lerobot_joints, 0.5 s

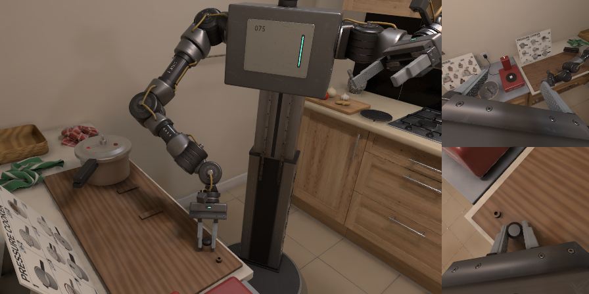R joints 47 22 -93 88 -17 -52 -89, 534 -60 883, 56 21 -80, 36 -93 0, 28. L joints 81 68 -42 125 -66 7 -93, 520 280 1424, 59 -62 -51, -80 -52 -30, 110. Torso joints 948. Base. Camera 1240 214 1584, -84 -30 -45, -35 93 5
{"right_j1.pos": 46.6, "right_j2.pos": 21.5, "right_j3.pos": -92.8, "right_j4.pos": 87.5, "right_j5.pos": -16.7, "right_j6.pos": -52.0, "right_j7.pos": -88.9, "right_grip.pos": 26, "left_j1.pos": 80.7, "left_j2.pos": 68.2, "left_j3.pos": -41.6, "left_j4.pos": 125.2, "left_j5.pos": -66.2, "left_j6.pos": 6.9, "left_j7.pos": -93.0, "left_grip.pos": 100, "t1.pos": 947.5, "forward.pos": 0.0, "left.pos": 0.0, "turn_left.pos": 0.0}

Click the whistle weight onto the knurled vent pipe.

{"right_j1.pos": 47.6, "right_j2.pos": 22.9, "right_j3.pos": -88.2, "right_j4.pos": 93.2, "right_j5.pos": -24.8, "right_j6.pos": -55.7, "right_j7.pos": -84.9, "right_grip.pos": 0, "left_j1.pos": 80.7, "left_j2.pos": 68.2, "left_j3.pos": -41.6, "left_j4.pos": 125.2, "left_j5.pos": -66.2, "left_j6.pos": 6.9, "left_j7.pos": -93.0, "left_grip.pos": 100, "t1.pos": 947.5, "forward.pos": 0.0, "left.pos": 0.0, "turn_left.pos": 0.0}
